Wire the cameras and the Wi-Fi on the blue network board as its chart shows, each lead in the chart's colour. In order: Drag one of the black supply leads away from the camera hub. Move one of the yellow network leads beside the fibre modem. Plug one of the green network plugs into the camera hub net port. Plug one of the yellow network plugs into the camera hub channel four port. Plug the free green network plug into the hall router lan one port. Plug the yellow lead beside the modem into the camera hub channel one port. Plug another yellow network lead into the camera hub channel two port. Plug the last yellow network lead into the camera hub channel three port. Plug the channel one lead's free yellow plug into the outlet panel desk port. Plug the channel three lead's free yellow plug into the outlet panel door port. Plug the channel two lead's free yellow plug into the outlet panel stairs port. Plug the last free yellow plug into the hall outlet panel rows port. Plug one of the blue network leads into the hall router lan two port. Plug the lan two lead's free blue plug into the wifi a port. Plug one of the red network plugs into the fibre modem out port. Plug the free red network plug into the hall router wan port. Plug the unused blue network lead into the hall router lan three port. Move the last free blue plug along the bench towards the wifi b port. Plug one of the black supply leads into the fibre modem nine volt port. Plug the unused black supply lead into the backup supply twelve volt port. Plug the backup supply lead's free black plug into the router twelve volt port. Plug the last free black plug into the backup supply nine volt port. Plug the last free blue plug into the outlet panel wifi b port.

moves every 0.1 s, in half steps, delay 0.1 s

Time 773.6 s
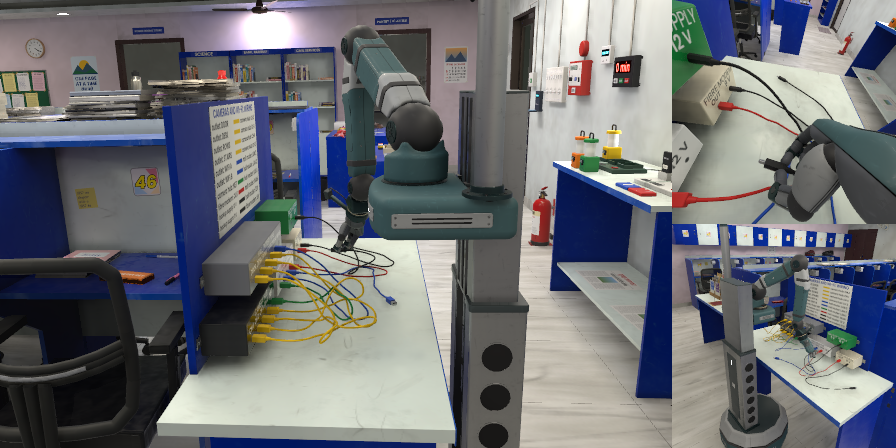C514 R498615632451586490540532586002t518534607i519557608m507545563e516474608

hold
hold
R486504503500496500500
R471512508500494500500
R455528513500490500500
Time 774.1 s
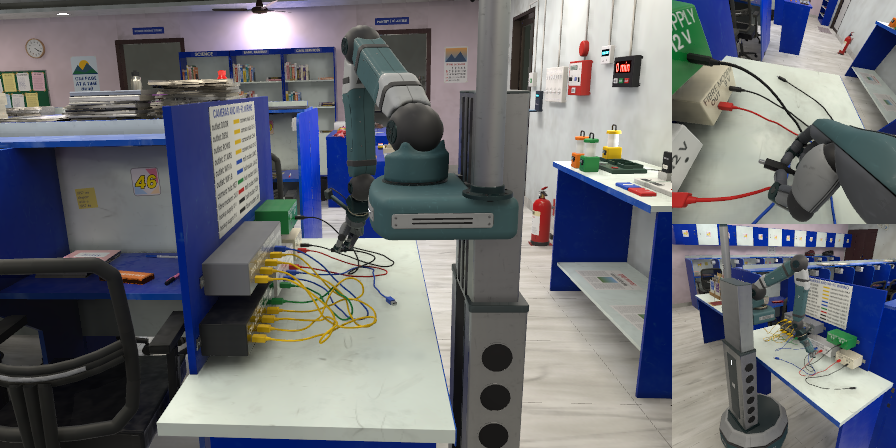C514 R497616632451586490539532586002t518534607i519557608m507545563e515474608

R449542514500488500500
R451546510500490500500
R454540505500492500500t500506497i501495497
R464526505500492500500i501494497
R474512502500494500500t500504498i501496498
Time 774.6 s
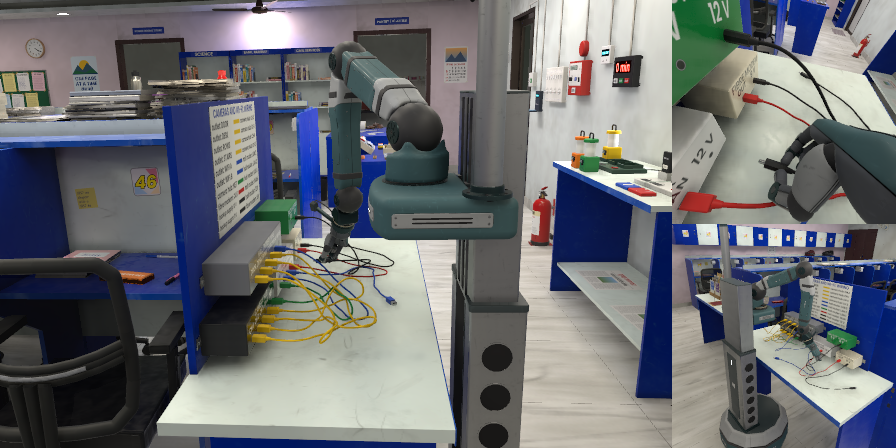C514 R484626635452586485531533589002t518534607i519557607m507545563e506485611

hold
R496500500
hold
hold
hold
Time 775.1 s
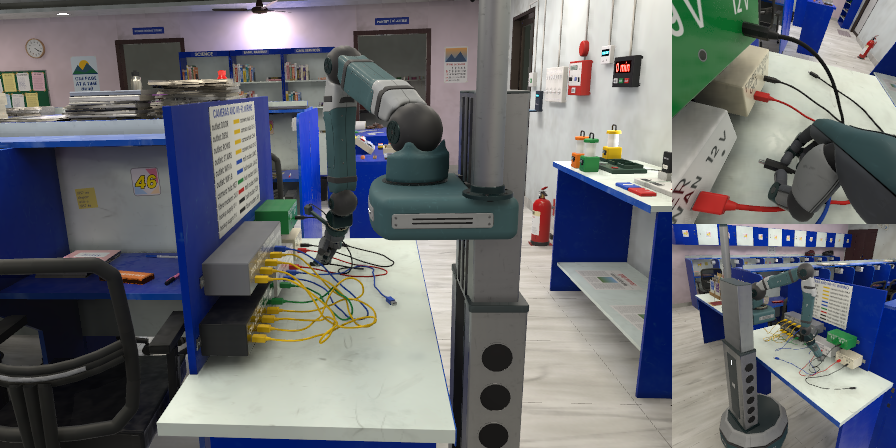C514 R482627635452586484529533590002t518534607i519557608m507545563e505485611

R492498499500498500500
R484496499500496500500
R472494502500494500500
R466492502500494500500
R464492503500494500500
R468492502500494500500
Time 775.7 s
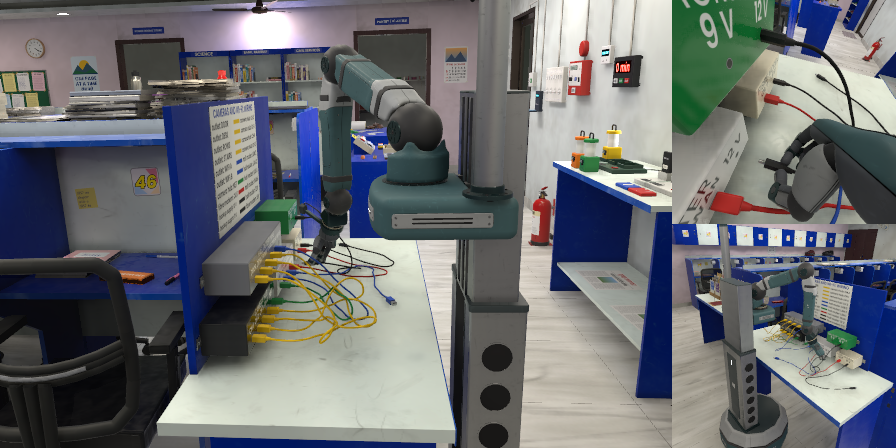C514 R476625636453586482525533591002t518534607i519557608m507545563e501484608

R474496504500494500500
R480498503
R484500501500498500500
R488500501500498500500
R490500501
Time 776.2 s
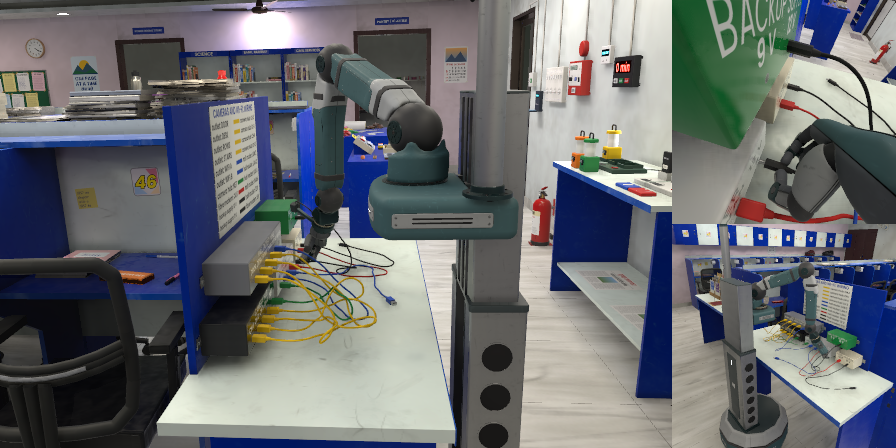C514 R471625636454586480522533592002t517534607i519557608m507545563e499484607

hold
Rt501505498i500495498
R496500500t502506497i501494497
Rt502507497i501493497
Rt502508496i501492496
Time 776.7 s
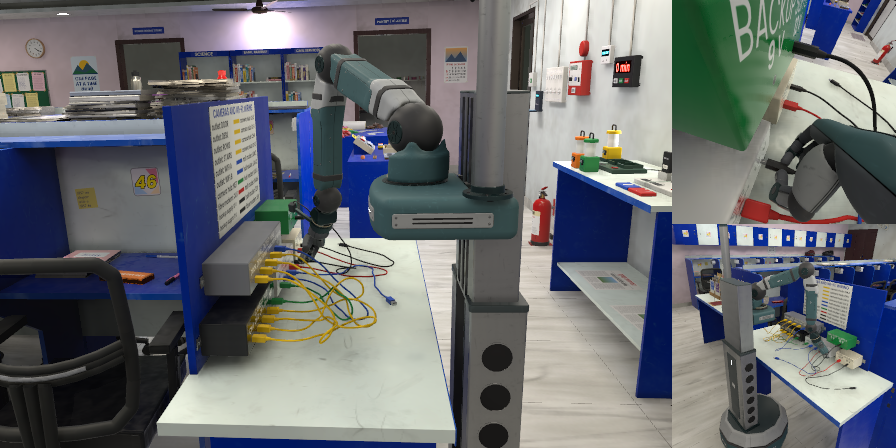C514 R470625636453586480521533592002t517534606i519557607m507545563e499484607

Rt502509496i502491496
hold
R500500502
R506500502i501491495
R514500499500502500500
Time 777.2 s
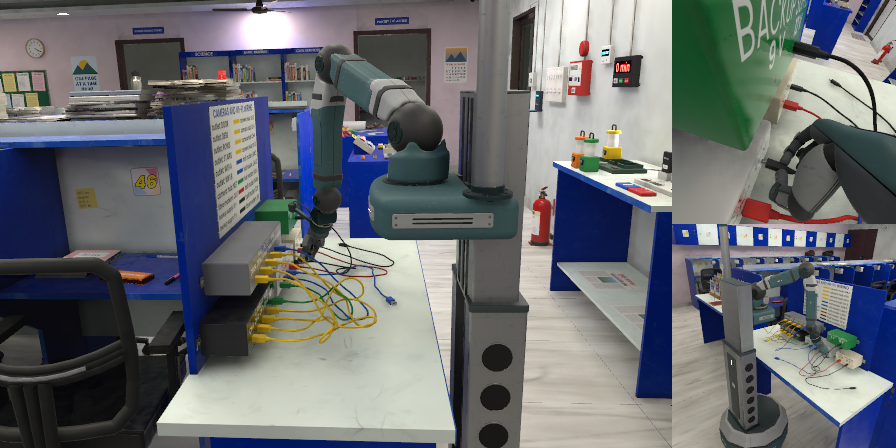C514 R470625636454586480521533592002t517534607i519556608m507545563e499484607

R524500498500504500500t502508496i501493496
R532500498500506500500i501494497
R530500498500506500500t501504498i501496498
R524500498500506500500
hold
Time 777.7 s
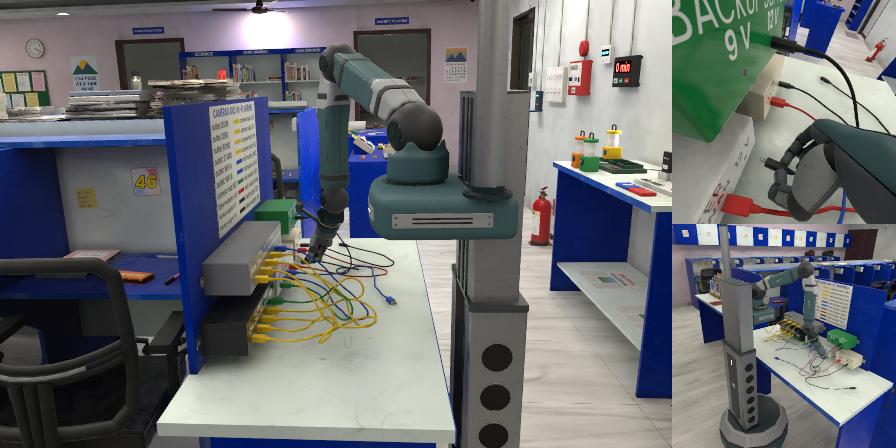C514 R476625636453586482525533591002t518534607i519556608m507545563e501484608

hold
hold
R506490500499490492500
R514478499497478484500
R522462500494458472500
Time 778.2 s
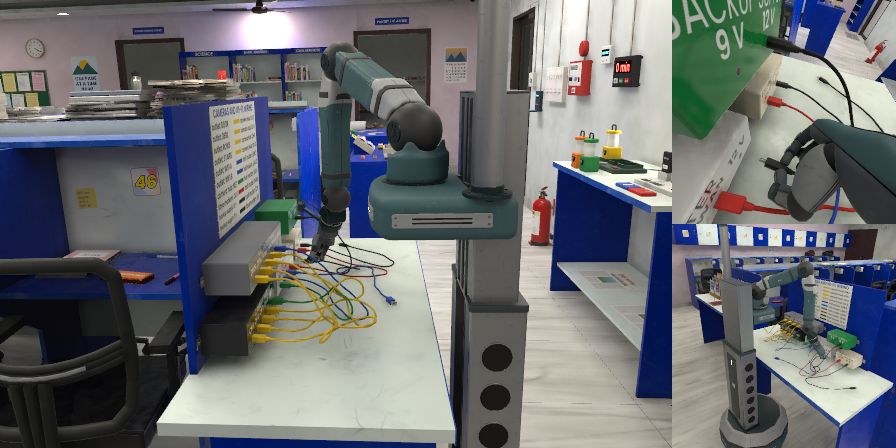C514 R478623636458588478521533592002t518534607i519556608m507545563e504481608

R530450500491440465500
R534440500487428461500t500505498
R538436499483422463500t501506497i501494497
R538436499479418465500t501507497
R538438499478414470500t501508496i501493496
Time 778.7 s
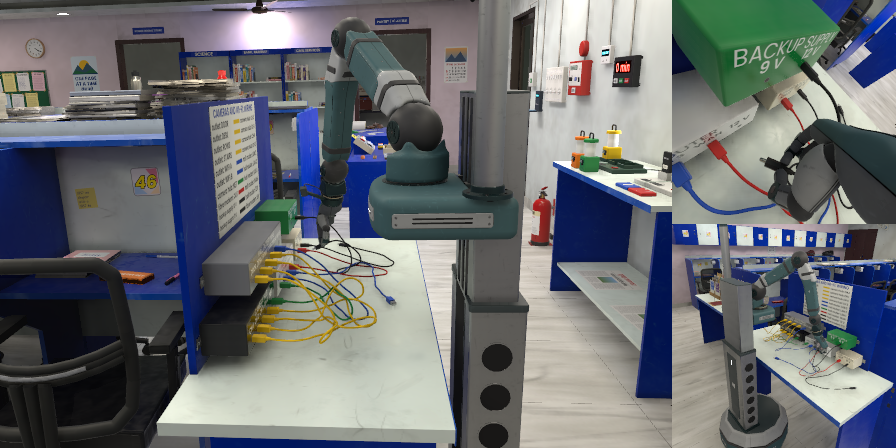C514 R489608634508590457475543587002t518534606i519556608m507545563e511468601

R544452497474414476500t501509496i501492496
R550470492473414480500t501510495i502491495
R557490490469416484500i502491495
R563508487467418490500
R567518485466420496500
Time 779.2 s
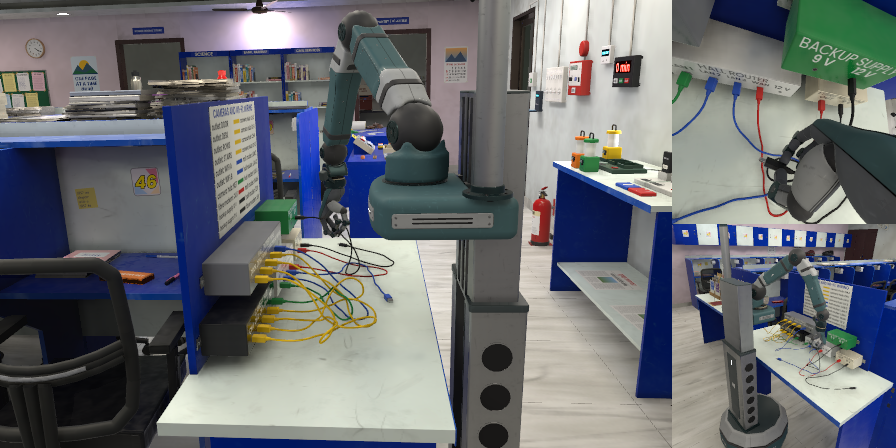C514 R504602633554575462434566537001t518534606i520556608m507545563e514468603

R567522483464420503500
R567522483462424507500
R567522483461426513500
R567522483461428519500
R563524483460430525500
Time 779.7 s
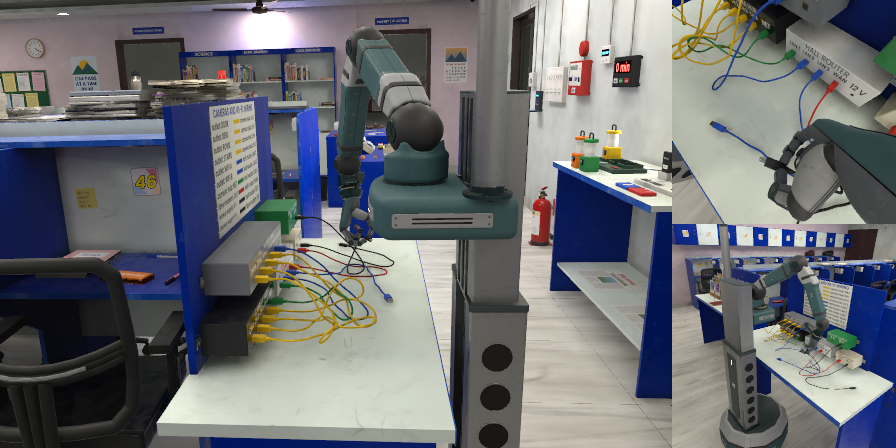C514 R521607630568571479426562473001t518534606i520556608m507545563e518475610

R555530484460432529500
R541540487458432535500
R526554492459432539500
R512564495461434543500
R504568496467446538500
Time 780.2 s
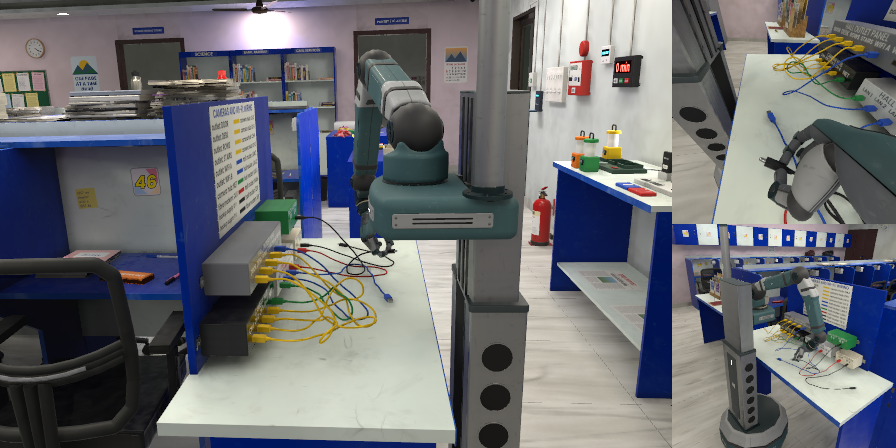C514 R533619627550586488452516414001t518534606i520556608m507545563e525492621

R500568496476460532500
R498560498485476519500
R498548500495490508500
R498532500t501506497i500493496
R498520500t501504498i499496497
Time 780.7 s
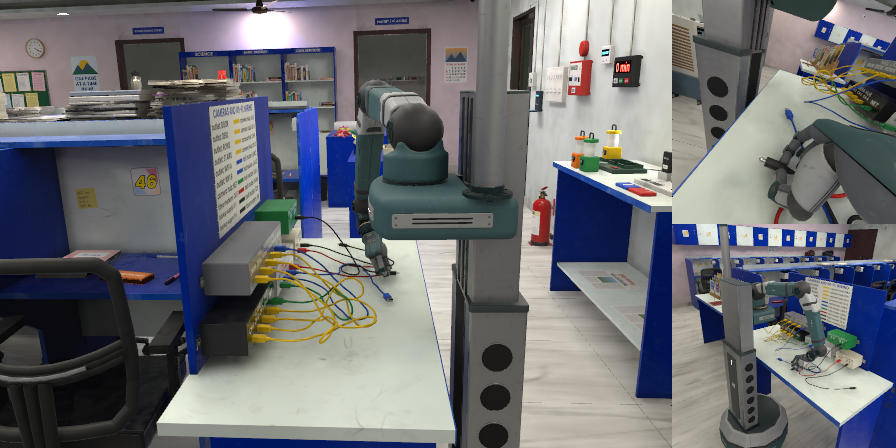C514 R533633627538591486469498405001t518534606i520556608m507545563e525506624

hold
Ri500496498
hold
hold
Rt500502499i500498499
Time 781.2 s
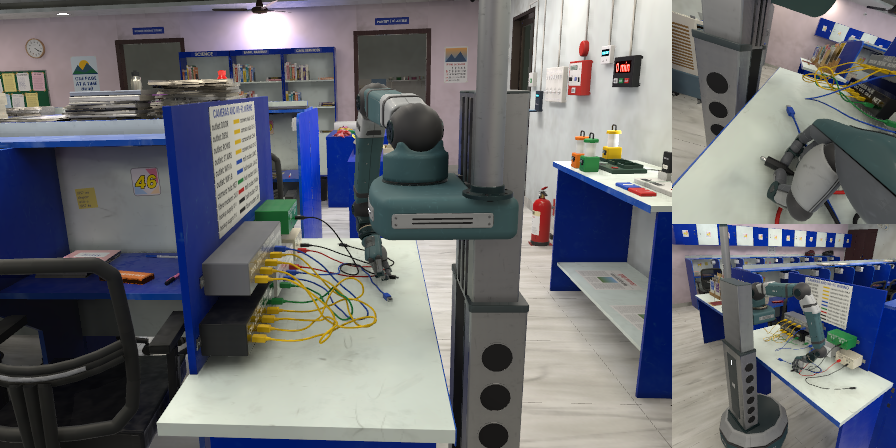C514 R533634627538591486469499405002t519534606i519557608m507545563e525508625

Rt500499500i500500499
Rt500498500i500502500
Rt500496500i500504500
Rt499491500i499512500m500499503
Rt498490501i498512500m500499507
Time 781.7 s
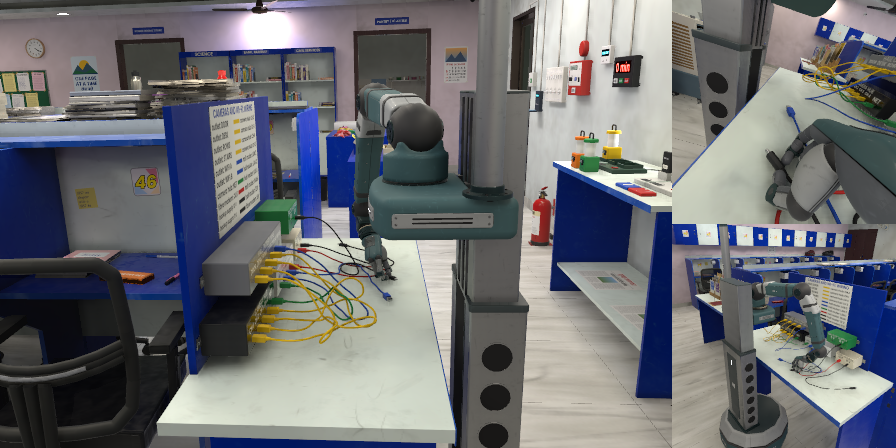C514 R533634627538591486469499405010t519529607i518562608m507545563e525508625

Ri499508500m500498507
Rt499499500i499502500m500499507
Rm500500505
R500498500t500502499
R500490500
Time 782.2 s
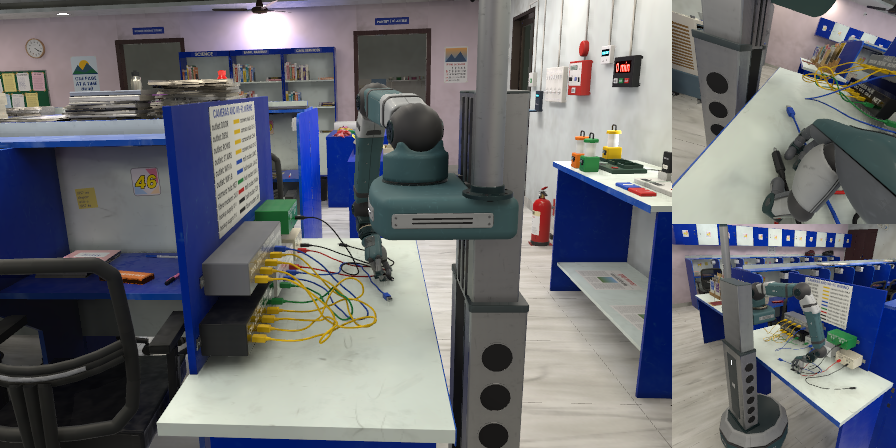C514 R533634627538591486469499405018t517523607i517570608m507543573e525508625

R500476500
R497466512
R494460530
R493464543
R493474541
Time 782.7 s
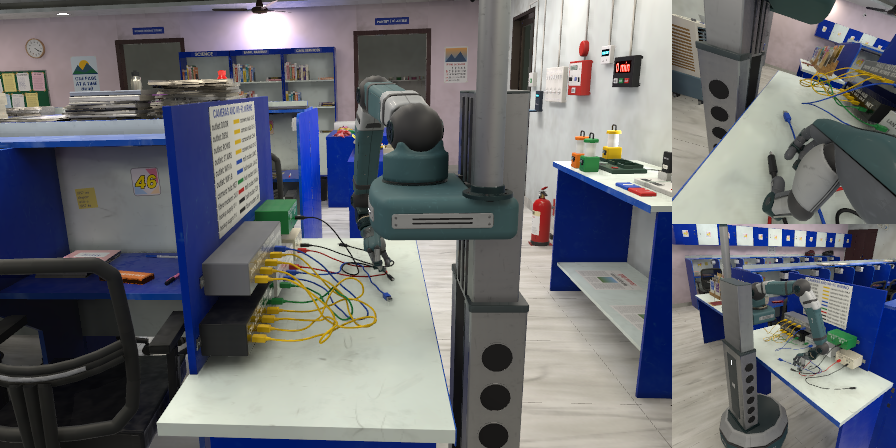C514 R532626632538591486469499405017t517524606i517570608m507544574e525503624

R494486527
R497494512
hold
hold
hold
hold
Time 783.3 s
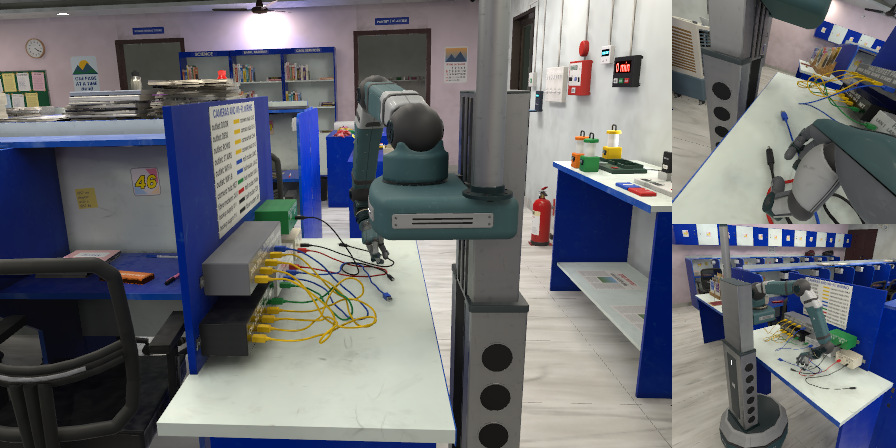C514 R531624635538591486469499405017t517524606i517570608m507544574e525504624

B504500500
B514500500
B523500500
B522500500
B512500501
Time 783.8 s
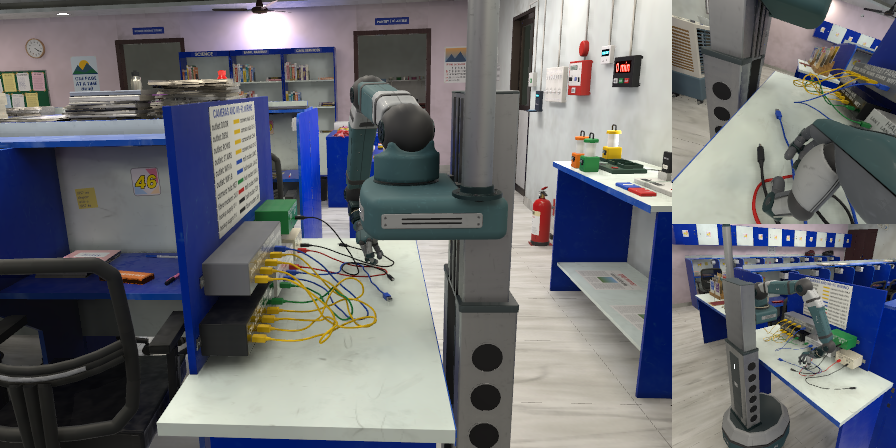C514 R524624636539591486469499405017t517524606i517570608m507544574e518504624

hold
hold
hold
hold
hold
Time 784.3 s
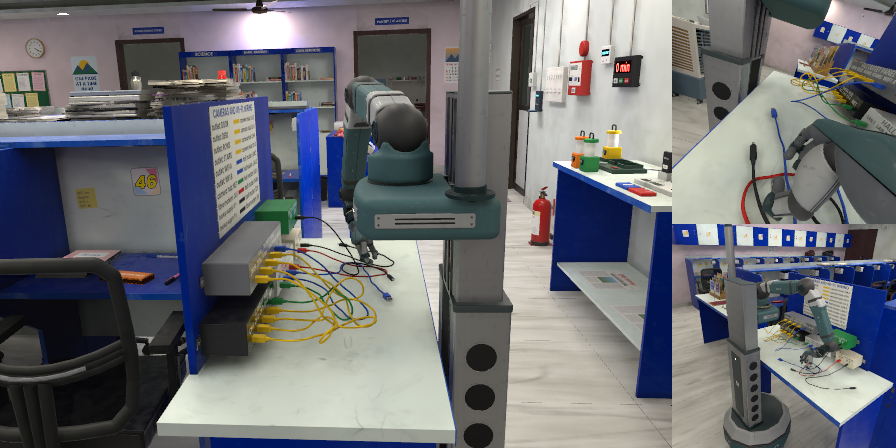C514 R523624636539591486469499405017t517524606i517570608m507544574e517504624

hold
hold
hold
R502500494498506494500t500499500i500501500
R503500488495512486500
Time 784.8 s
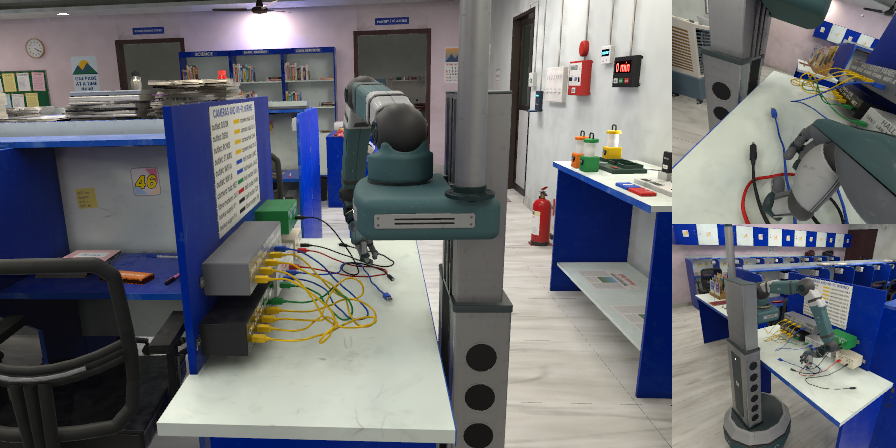C514 R523624636539591486469499405017t517524606i517570608m507544574e517504624

R505502484493518480500
R507502481490522477500
R509502481490520477500
R507502485493516482500
R503502490497508490500
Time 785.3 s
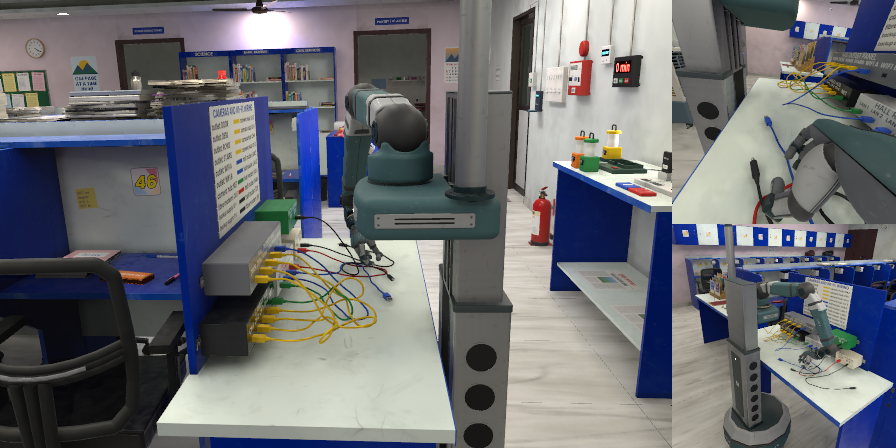C514 R525624631552581472453500412019t517523606i517571608m507544574e517509625

hold
hold
hold
hold
R513506491500504500500t500502499i500498499
R527514484498508500500t500505499i501495499m500500499
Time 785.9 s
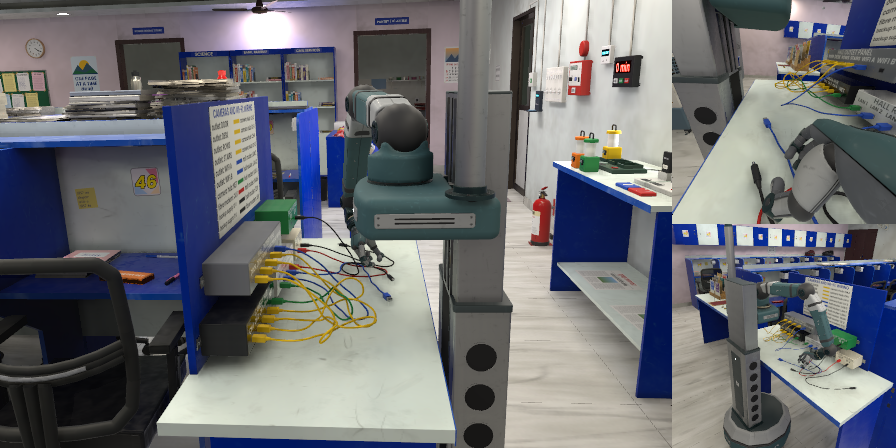C514 R526625630552580471451500413018t517524606i517570608m507544574e518509626

R540522477498512500500t499502500i500498500m499500500
R542526475500512500500t500505499i501496499m500500498
R533530480500510500500t500499501i500501501m500500501
R519530487500506500500
R508528493
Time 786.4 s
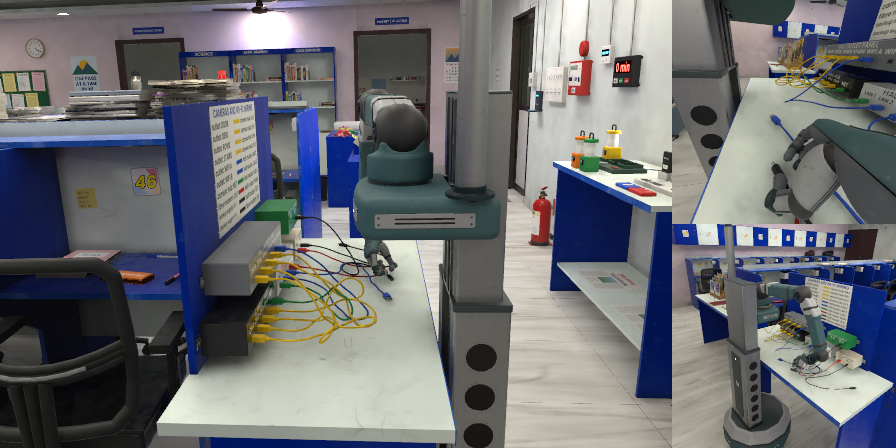C514 R535632624549580465443499418014t517527606i518567608m506544574e526513627

R502522498t500499500
R500514500
hold
hold
Rt500505500i500495500
hold
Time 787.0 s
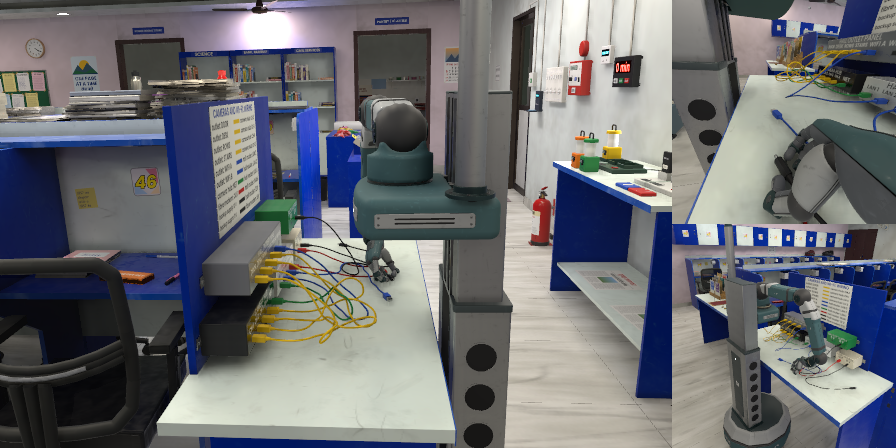C514 R535634624549580465443499418015t518526606i518568608m506544574e526516627

Ri500495500
Ri501495500
Rt500502500i501495500
Ri501495500
Rt499500500i500495500
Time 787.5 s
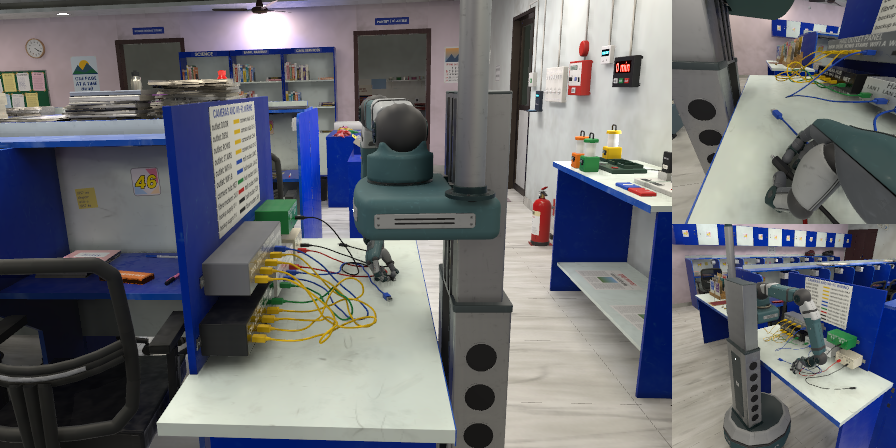C514 R535635624549580465443499418006t518531606i519560608m506544574e526516627

Ri500499499
Rt500502499i500498499m500500498
Rt500505498i501497498m500500497
Rm500500497
Rt500505498i501495498m500500497
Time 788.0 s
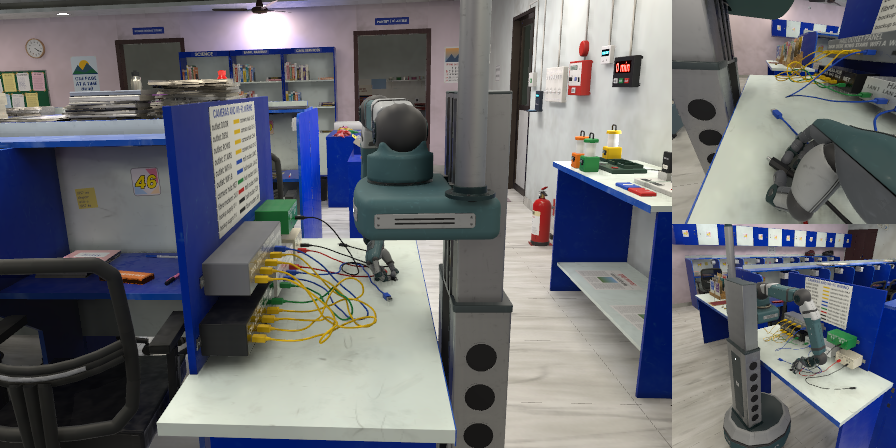C514 R535635624549580465443499418003t518533605i519558607m507544572e526516627

Rt500503500i500496499m500500497
Rt500501500i500498499m500500497
Rt500501500i500497499m500500497
Rt500502499m500500497
Rt500503499i501496499m500500497
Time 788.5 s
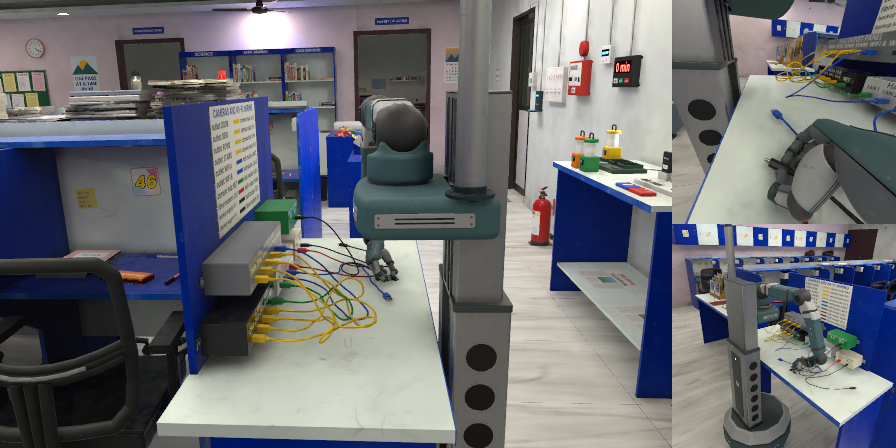C514 R535635624549580465443499418002t518534606i519558607m507544567e526516627

R504500500500502500500i501495498
R510500501500504500500t500504499m500501498
R518500503500508500500t500504498i501494497m500501498
R524500504500510500500t500502499i500496498
R529500506500510500500t500501500i500497499
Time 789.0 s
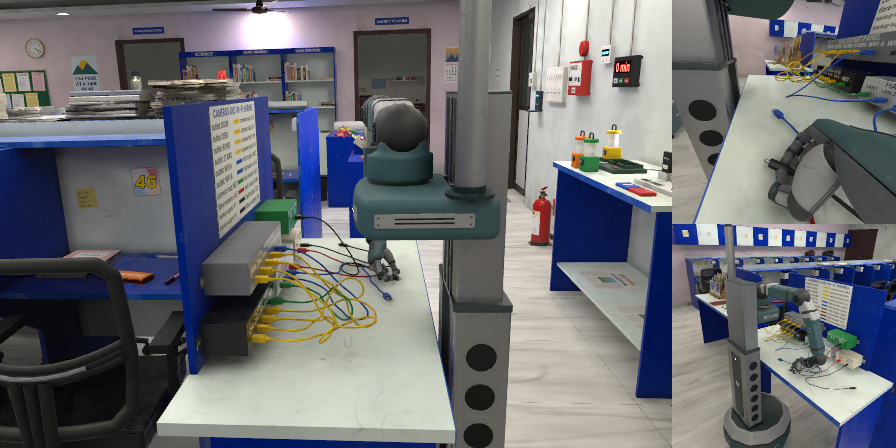C514 R538635625548580464440500420002t518534606i519557608m507545564e530516627

R529500506500510500500m500500502
R522500502500508500500
R512500501m500499503
R504500502500502500500
hold
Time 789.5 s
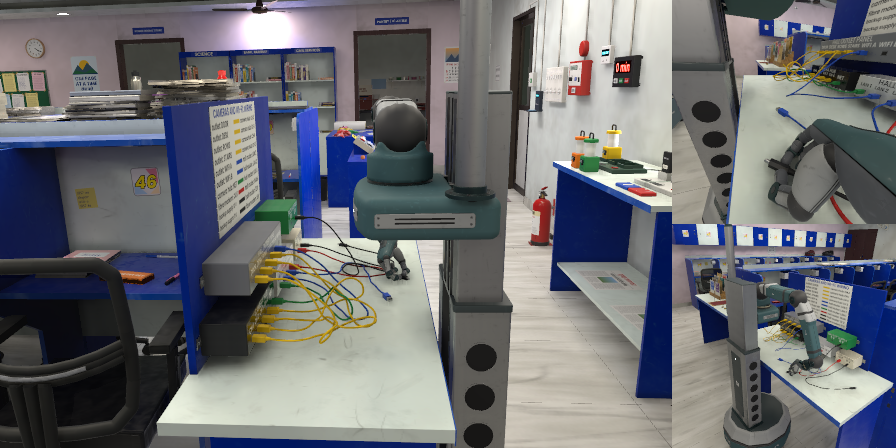C514 R543634625545580461435499424002t518534606i518558608m507544566e535517627

R500500500
hold
hold
Rt501503498i501495497
Rt501504498m500501498
R500494500t501505498i501494497
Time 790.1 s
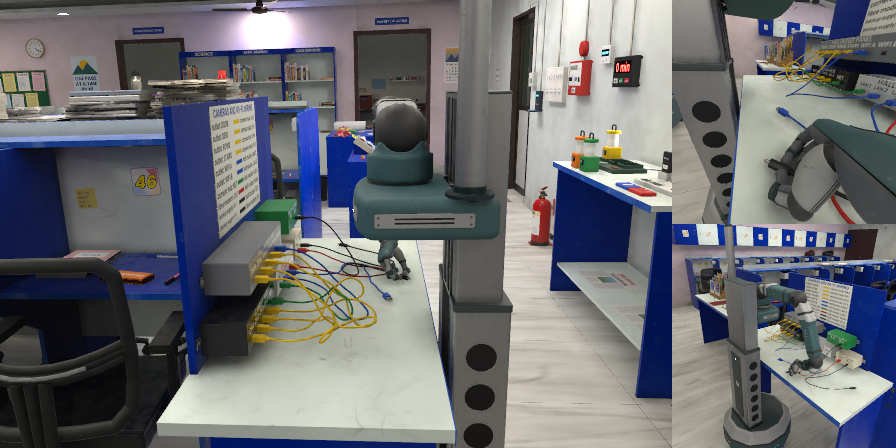C514 R544634625545580460435499424002t518534606i518557608m507544566e535517627

R500486500m500501498
R500472500m500500498
R500462500m500500498
R500456500
R500458498
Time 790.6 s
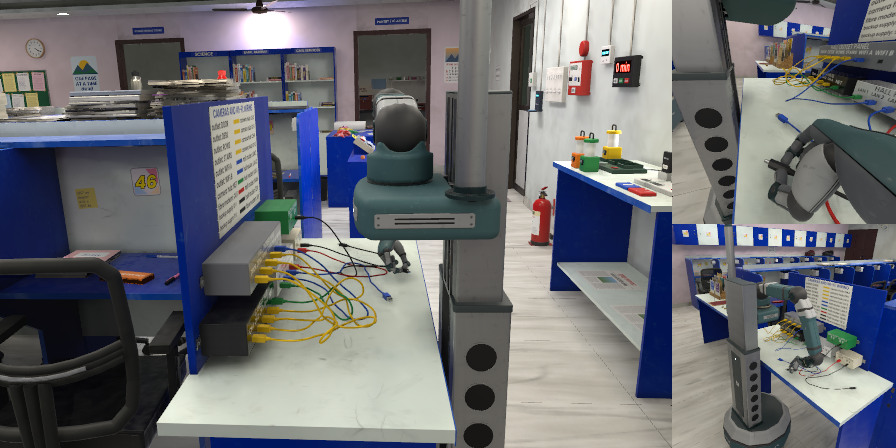C514 R544627626545580461435500424002t518534606i518557608m507545563e535510627

R500466500
R500478500
R500490500
hold
hold
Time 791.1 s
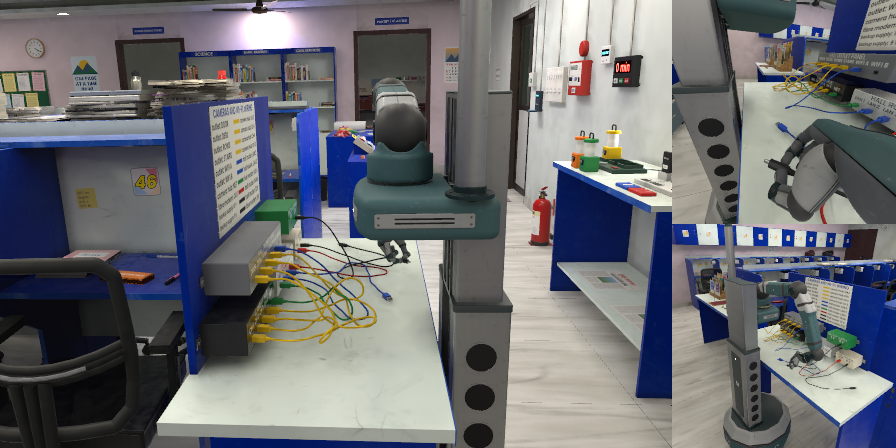C514 R544622625545580460435499424002t518534606i518557608m507545563e535505626

hold
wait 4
R496496500507508489500
R492490503514516477500
R484480507523530462500
R479474510533544452500
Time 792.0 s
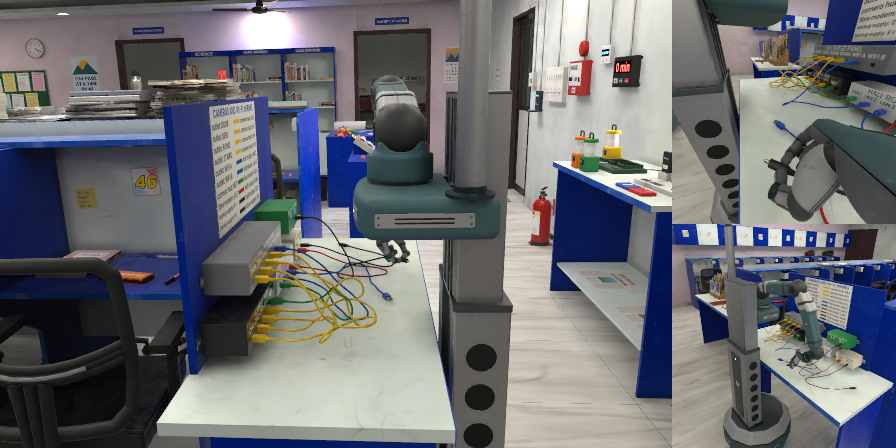C514 R543621626551577462430512430002t518534606i518557608m507545563e533500625

R475470510540556447500i501494497
R473468510544566449500t501506497i501493496
R473470510545572455500t501507497i502492496
R475474510545576461500t501508496i502491495
R474482508544580469500t501509496i502490495
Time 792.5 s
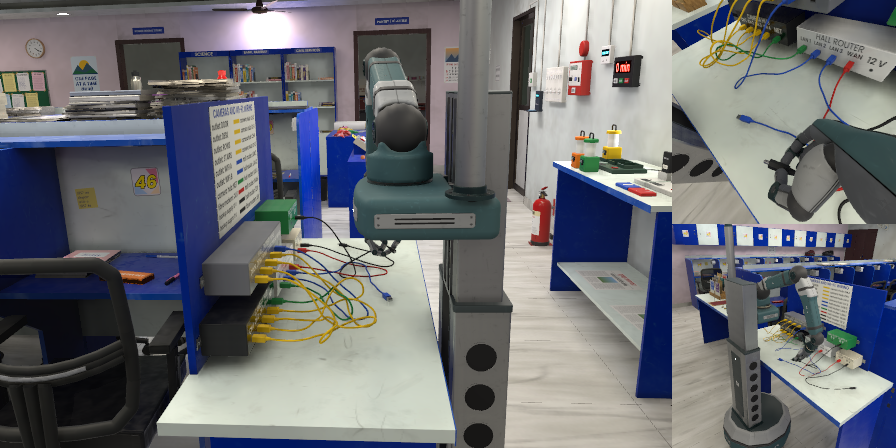C514 R535613628561566456423562487001t518534606i519557608m507545563e528481618

R472488504544584475500t502510496i502489494
R470494502545586481500
R470496502545588489500t502510495
R470498502544588497500t502511494i497489493
R468498500542588503500
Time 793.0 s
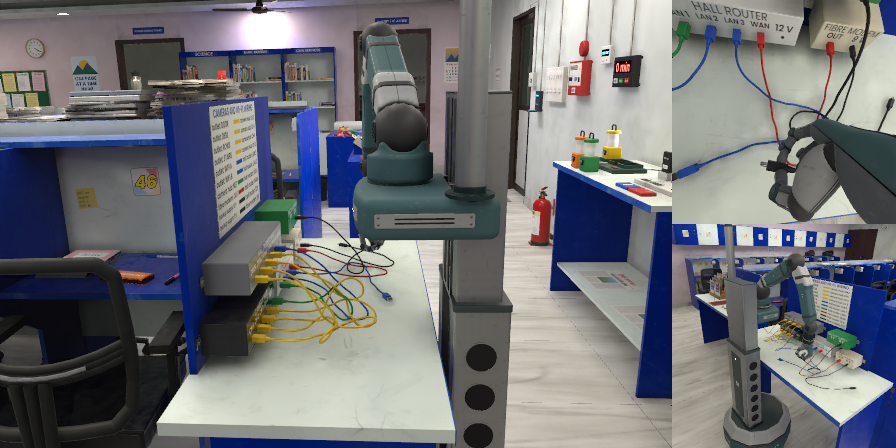C514 R527611629538575446450566556001t517534607i525556608m507545563e527471611

R464500501543586511500
R460502501543584519500
R452508501546578527500
R446514504549570535500
R440520504549560543500
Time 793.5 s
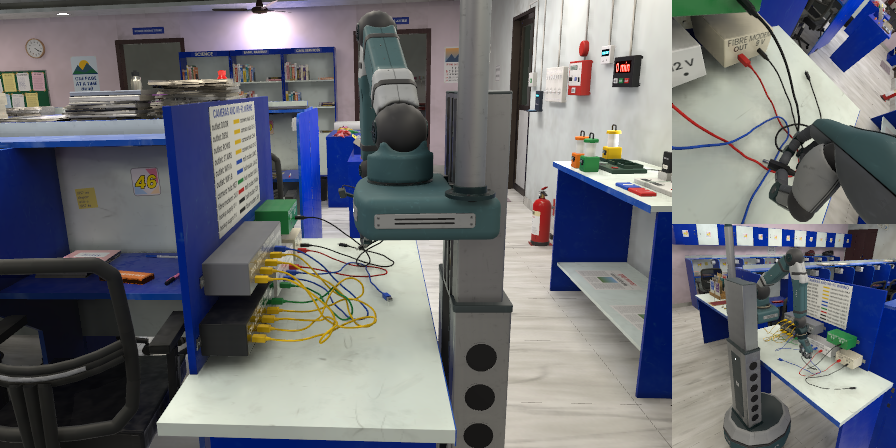C514 R516612630492594467505534594001t517535606i520556608m507545563e524466607

R440524504545550547500t503511495i500490494
R450520504537534539500
R466514502524520528500
R482508501513510517500
Rt503509496i502492495
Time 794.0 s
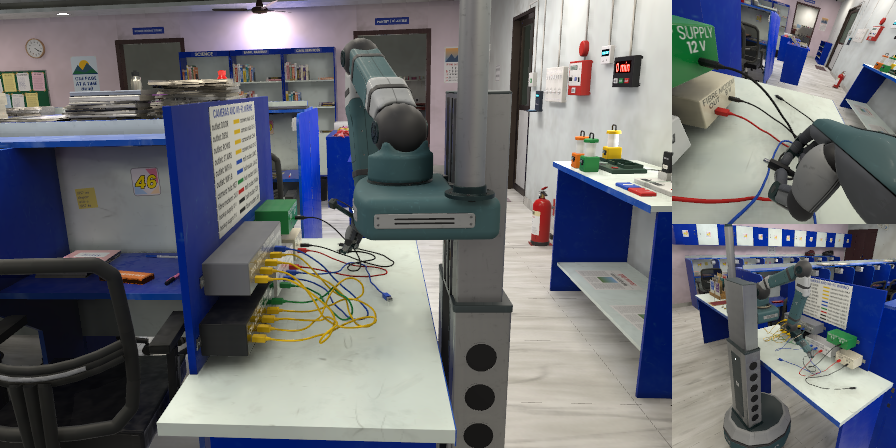C514 R502616633455589509535508593001t518535606i518556608m507545563e515482616

Rt502505498i501495497
Rt502504498i501496497
hold
hold
R496500500 B498500500
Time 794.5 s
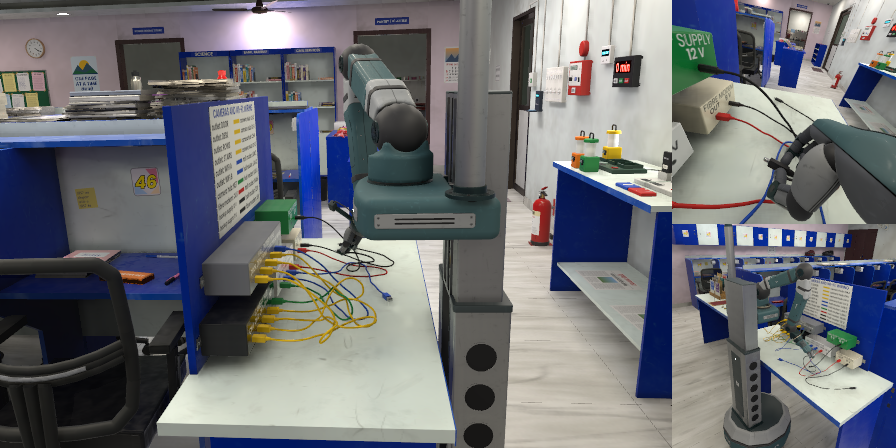C514 R501617633453587512537507593002t519534606i519557608m507545563e514484617

R492500503 B496500500
R492500503 B494500500
R494500500 B495500500
R496500500500500500500
R498500500500500500500
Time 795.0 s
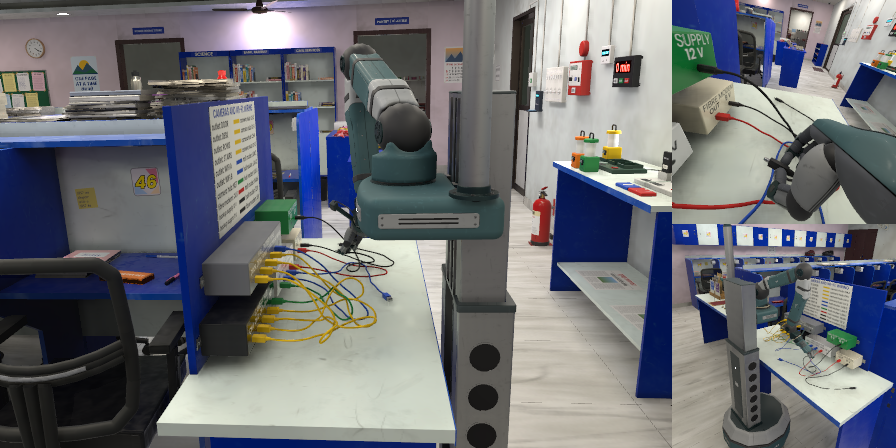C514 R501617633452587512536508593002t519534606i519557608m507545563e515484616

R498500500
hold
hold
R492504503502496500500
R482508503504492498500
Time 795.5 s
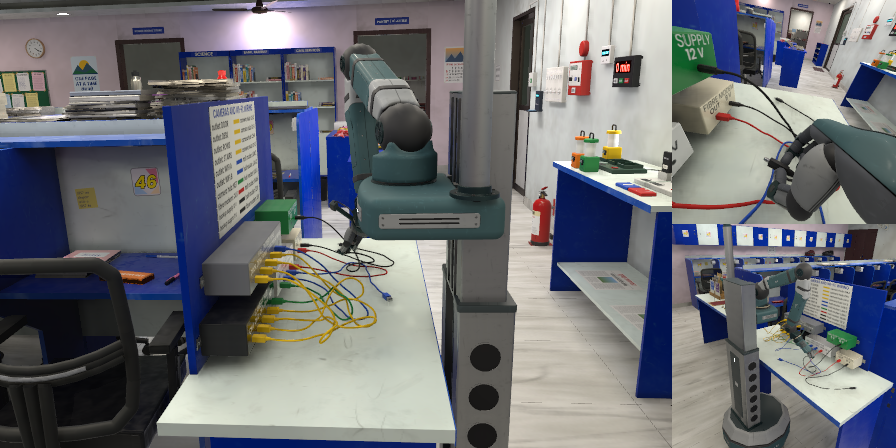C514 R501617634452587512536508593002t519534606i519557608m507545563e514484616

R468514506506488498500
R457520511508484495500
R447524514510480495500
R443526514510478495500
R445524512510480495500t500505498i501494497
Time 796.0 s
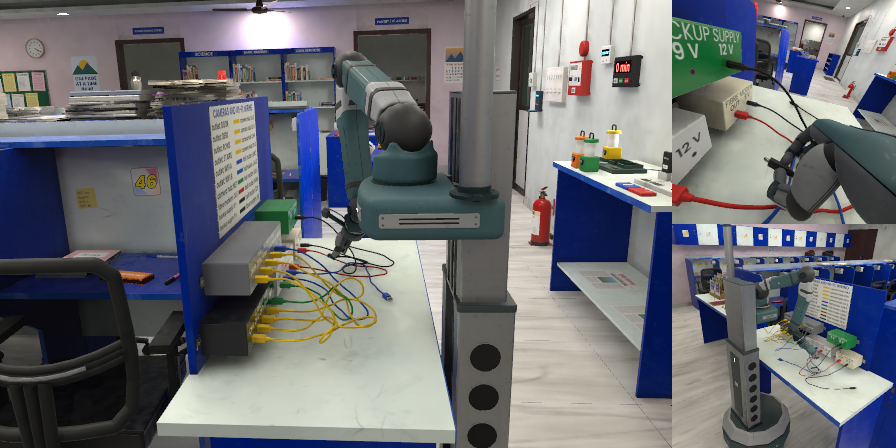C514 R493621636453588511525502597002t519534606i519557608m507545563e508489617

R451522512510482495500
R463516509508486497500t500504498i501495497
R474510506506490498500
R486506501
hold
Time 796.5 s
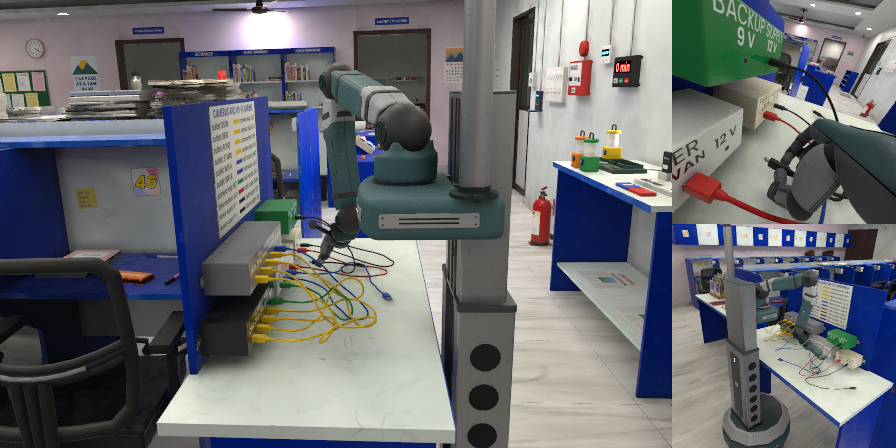C514 R482626639455588510510494599001t519534606i518557608m507545563e501495616

hold
hold
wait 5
R492498499500498500500
R482496497498496500500
R470494496498494500500
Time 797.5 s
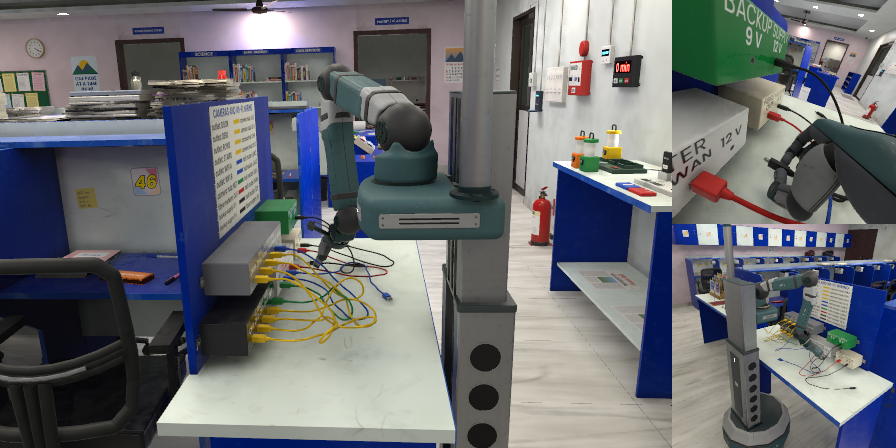C514 R479626638454588509508494599001t519534606i519557608m507545563e499495616

R466492494498492500500
R464492495498492500500
R466494496498494500500
R474496498498494500500
R480498499
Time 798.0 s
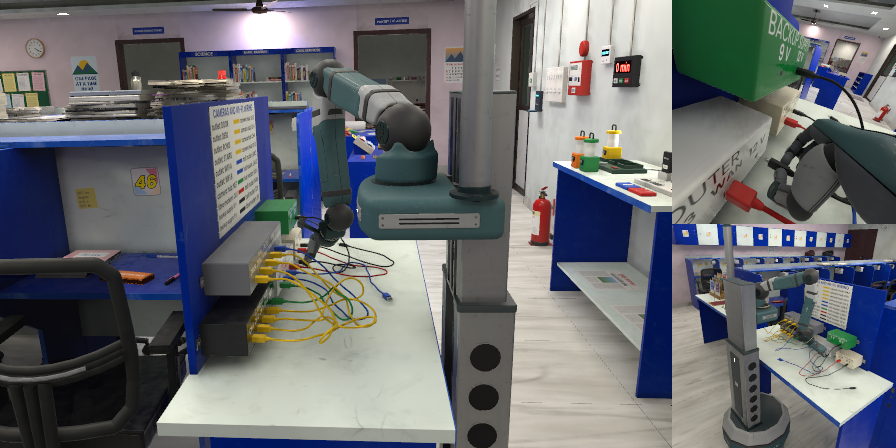C514 R471624637454589505502496600001t519534606i519557608m507545563e494493612

R486500501500498500500
R488500501500498500500
R490500501500498500500
R492500501t500504499
Rt500505498i501494496
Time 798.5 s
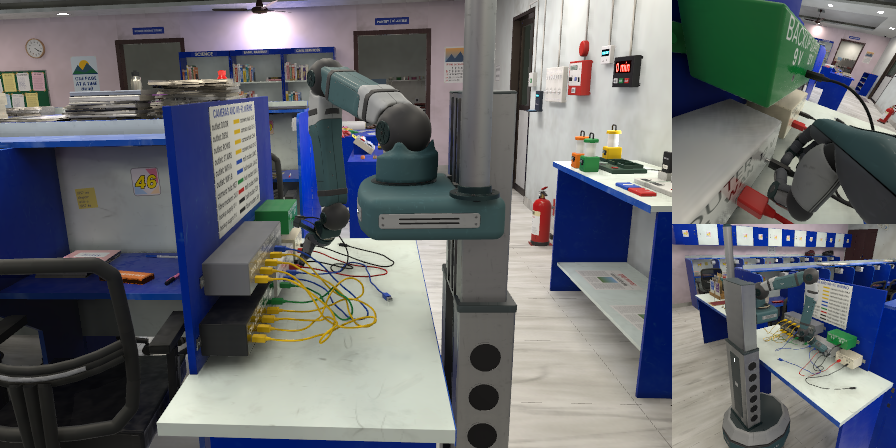C514 R469624637454588504500496600001t518534606i518557608m507545563e493493611

R496500500t500506498i501493496
Rt501507497i502491495
Rt502508497
Rt502509496i502489494
Rt502510496
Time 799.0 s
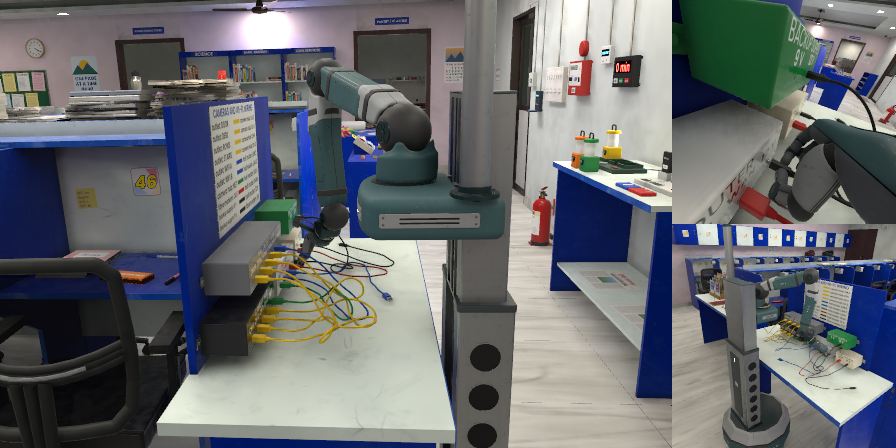C514 R468624637453588504500496600001t517535606i518557608m507545563e493492611

Rt502512494i503487492
Rt503518490i504482488
R496500500t503519489i504481487
R494500500500498500500i504480486
R490500501i505480486
R488500501502496500500
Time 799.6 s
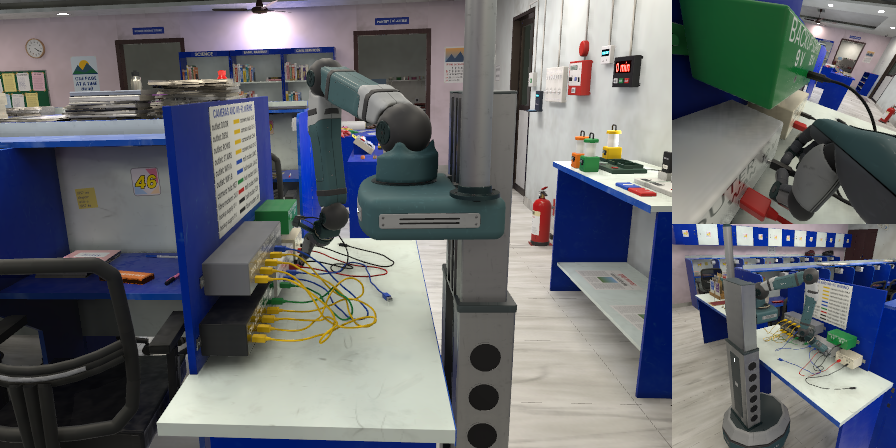C514 R468624637453588504500496600000t517536606i519557608m507545563e493492611

R486498501
R484500501
R482500501500496500500
R482500503
R486500503
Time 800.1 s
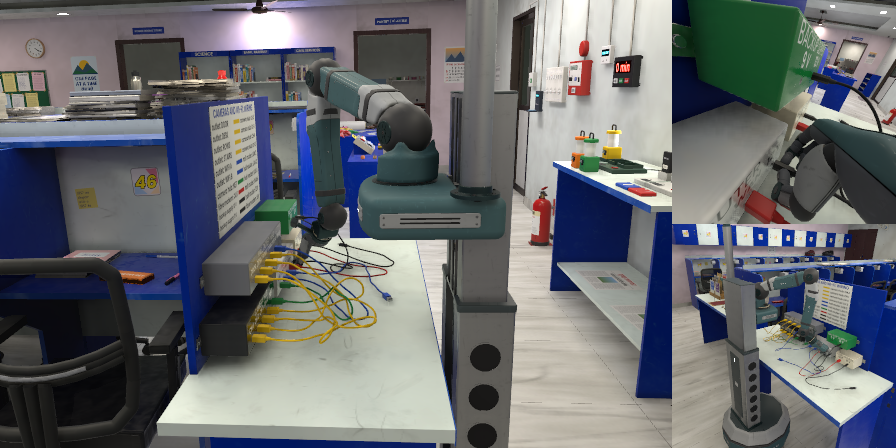C514 R466624637453588503499496600000t515536605i518557609m507545563e492493611

hold
hold
hold
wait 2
R494500502
R498500500502500500500
